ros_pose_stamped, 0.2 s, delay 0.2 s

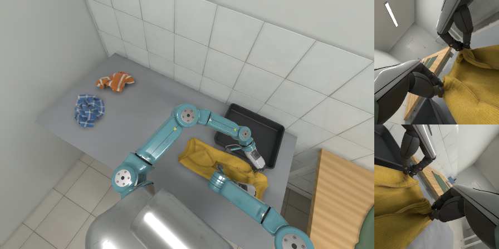R 496 -64 867, 15 -32 -94, 71 -62 33, 0, tips 16 41 125, 22 54 126, 5 47 124. L 621 -5 867, 15 -32 -94, -3 94 -33, 0, tips 16 -40 125, 22 -52 126, 4 -46 123. Base. Camera 175 56 1692, 33 35 -88, 81 -58 7
right_pose: {position: {x: 0.4955, y: -0.0642, z: 0.8668}, orientation: {x: 0.901, y: 0.394, z: 0.006, w: 0.179}}
right_gripper: {position: 0.0000}
right_thumb: {thumb_x: 0.0162, thumb_y: 0.0411, thumb_z: 0.1249}
right_index: {index_x: 0.0221, index_y: 0.0536, index_z: 0.1259}
right_middle: {middle_x: 0.0049, middle_y: 0.0472, middle_z: 0.1241}
left_pose: {position: {x: 0.6209, y: -0.0054, z: 0.8670}, orientation: {x: -0.028, y: 0.983, z: -0.164, w: 0.073}}
left_gripper: {position: 0.0000}
left_thumb: {thumb_x: 0.0160, thumb_y: -0.0397, thumb_z: 0.1249}
left_index: {index_x: 0.0223, index_y: -0.0524, index_z: 0.1263}
left_middle: {middle_x: 0.0035, middle_y: -0.0463, middle_z: 0.1234}
base: {forward: 0.0000, left: 0.0000, turn_left: 0.000}

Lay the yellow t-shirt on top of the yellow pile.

right_pose: {position: {x: 0.5019, y: -0.0765, z: 0.8523}, orientation: {x: 0.900, y: 0.394, z: 0.004, w: 0.189}}
right_thumb: {thumb_x: 0.0206, thumb_y: 0.0802, thumb_z: 0.1025}
right_index: {index_x: 0.0190, index_y: 0.0276, index_z: 0.1120}
right_middle: {middle_x: 0.0055, middle_y: 0.0354, middle_z: 0.1174}
left_pose: {position: {x: 0.6271, y: -0.0185, z: 0.8523}, orientation: {x: -0.027, y: 0.982, z: -0.173, w: 0.076}}
left_thumb: {thumb_x: 0.0204, thumb_y: -0.0787, thumb_z: 0.1024}
left_index: {index_x: 0.0173, index_y: -0.0225, index_z: 0.1101}
left_middle: {middle_x: 0.0053, middle_y: -0.0375, middle_z: 0.1178}
base: {forward: 0.0001, left: -0.0001, turn_left: 0.000}
